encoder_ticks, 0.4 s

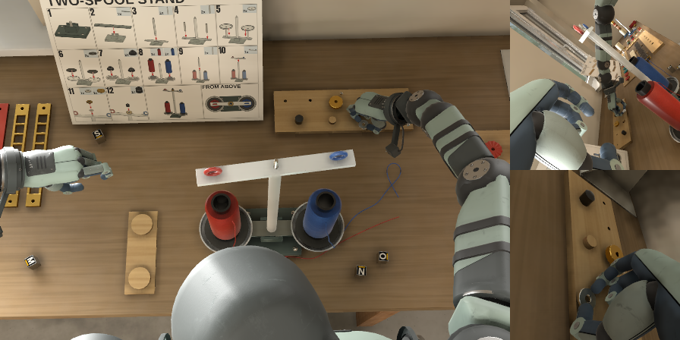R joints 69 22 50 37 3 -28 -91, 606 -209 770, 0 0 -100, 65 76 0, 8, tips 15 24 91, 15 52 92, 6 37 56, -8 34 51. L joints 133 91 45 111 45 -47 -129, 382 280 1072, 9 -41 -91, -19 89 -42, 23, tips 14 -14 91, 14 -64 91, 5 -36 62, -8 -34 55. Torso joints 823. Base. Camera 77 30 1935, 35 0 -94, -3 -100 -1
2839,2303,2622,2472,2079,1733,1011,8,15,24,91,15,52,92,6,37,56,-8,34,51,3566,3088,2558,3313,2557,1510,585,23,14,-14,91,14,-64,91,5,-36,62,-8,-34,55,823,0,0,2048

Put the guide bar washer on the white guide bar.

2874,2328,2614,2539,2089,1759,1013,0,15,26,90,16,48,89,6,38,54,-8,35,49,3567,3089,2559,3314,2559,1510,585,24,14,-14,90,13,-64,92,5,-36,62,-8,-34,55,823,0,0,2048
